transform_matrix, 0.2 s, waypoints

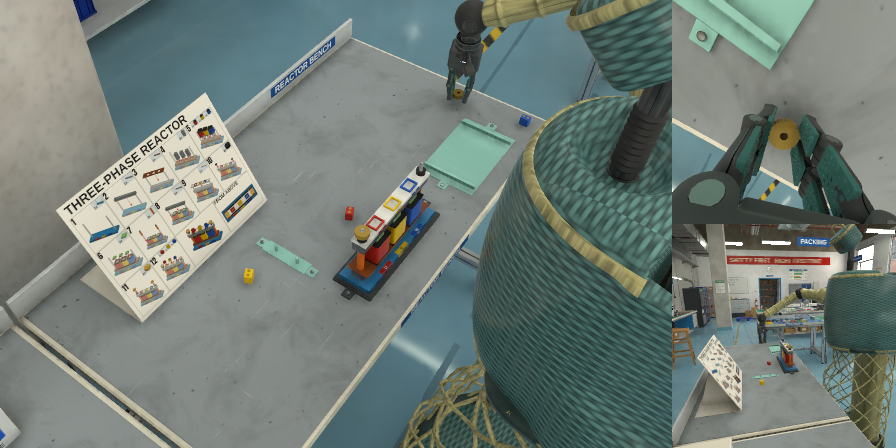R 644 -568 42, 1 0 -100, 91 42 0, 28. Base. Camera -100 744 1253, 43 -47 -77, -74 -68 0
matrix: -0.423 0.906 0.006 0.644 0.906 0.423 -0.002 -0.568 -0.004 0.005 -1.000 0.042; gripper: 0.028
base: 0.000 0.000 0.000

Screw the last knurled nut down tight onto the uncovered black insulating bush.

matrix: -0.662 0.749 -0.001 0.613 0.749 0.662 -0.001 -0.495 0.000 -0.001 -1.000 0.085; gripper: 0.016
